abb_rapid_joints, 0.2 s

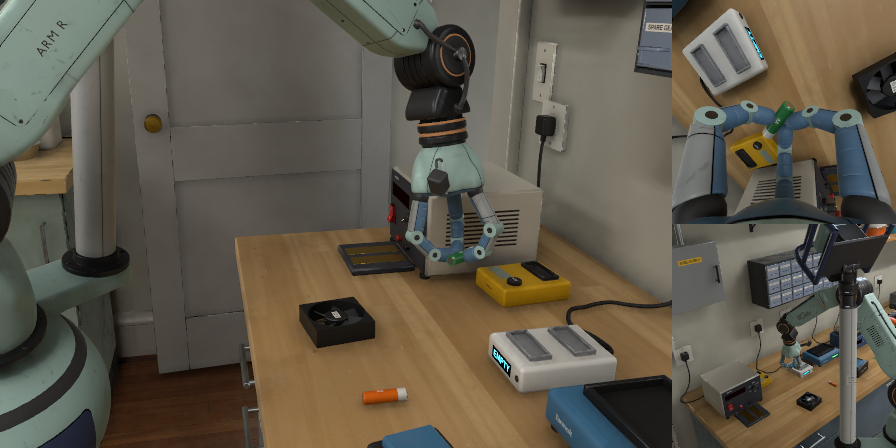R joints -55 28 93 -23 51 -100, 342 419 107, 20 -4 -98, -96 19 -20, 10, tips 0 -19 133, 8 6 131, -8 6 131. Torso joints 254. Camera 642 -308 417, -53 79 -32, 83 55 0
MoveAbsJ [-54.9,28.2,93.4,-23.4,50.6,-99.7], vmax, fine, tool0;
g_MoveTo 10.5;
Set_thumb [0.0,-19.3,132.7];
Set_index [8.2,6.3,131.1];
Set_middle [-8.2,5.9,131.5];
Set_torso [254.4];

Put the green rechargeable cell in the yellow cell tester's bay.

MoveAbsJ [-56.1,32.7,84.6,-20.6,52.1,-115.3], vmax, fine, tool0;
g_MoveTo 0.0;
Set_thumb [0.0,-16.5,130.5];
Set_index [7.5,3.9,130.0];
Set_middle [-6.4,2.9,129.7];
